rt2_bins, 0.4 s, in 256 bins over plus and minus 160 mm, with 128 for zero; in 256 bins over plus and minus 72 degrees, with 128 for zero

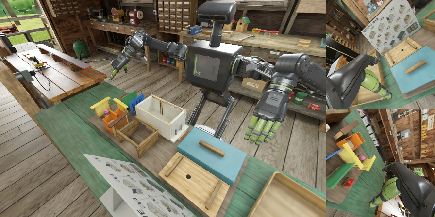R 459 -401 240, -1 -50 -87, 100 -1 0, 72, tips 15 -12 123, 15 106 124, 6 44 74, -10 40 66, -22 39 59. L 451 364 252, 0 0 -100, -100 1 0, 96, tips 15 12 123, 21 -106 124, 4 -106 125, -13 -107 122, -28 -104 102. Base. Camera 917 359 646, -58 -51 -63, -64 77 -4

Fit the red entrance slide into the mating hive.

0 128 128 127 128 128 128 95 128 137 130 128 119 129 128 128 128 128 128 128 128 128 128 128 128 128 128 128 128 0 128 128 128 128 128 128 128 128 128 128 128 128 128 128 128 128 128 128
